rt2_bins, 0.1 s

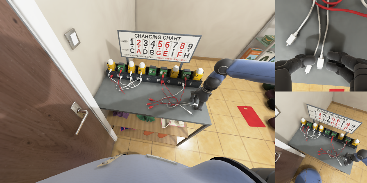R 567 -439 8, 0 0 -100, 99 -11 0, 26, tips 0 -25 159, 15 24 160, -15 23 160. Base. Camera 130 -6 712, 62 2 -79, 3 -100 -1

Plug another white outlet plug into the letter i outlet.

0 128 129 126 128 128 128 216 128 132 127 128 125 127 128 125 127 128 128 128
